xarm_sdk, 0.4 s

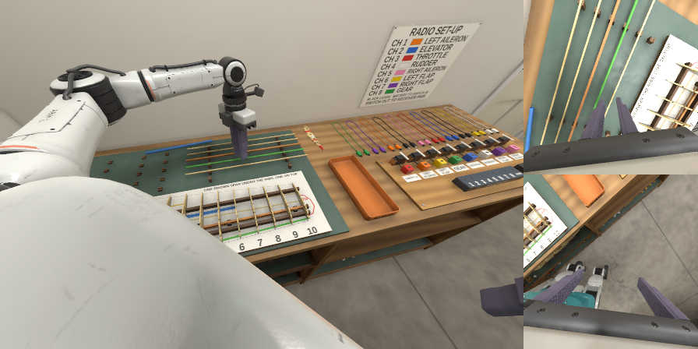R 296 -225 269, 0 0 -100, 0 -100 0, 128. L 481 371 81, -9 -7 -99, -21 -97 9, 26. Base. Head 34 49. Camera 135 44 502, 55 37 -75, 56 -83 0
right.set_servo_cartesian([296.4, -224.7, 268.7, -179.8, -0.1, 0.0])
right.set_gripper_position(850)
left.set_servo_cartesian([481.5, 371.3, 81.5, 174.9, 4.0, -12.6])
left.set_gripper_position(176)
base.move(0.0, 0.0, 0.0)
head.move(34.3, 48.7)

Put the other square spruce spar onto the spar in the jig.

left.set_servo_cartesian([535.5, 364.5, 75.8, 177.3, 1.3, -29.0])
